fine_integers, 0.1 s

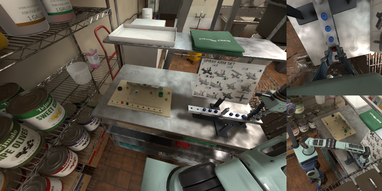R 490 -428 100, 0 0 -100, 100 0 0, 18. Base. Camera -4 153 678, 65 16 -75, 24 -97 0
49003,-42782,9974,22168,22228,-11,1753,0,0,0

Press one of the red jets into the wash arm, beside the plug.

48994,-42781,10063,22180,22237,0,2773,0,-2,0
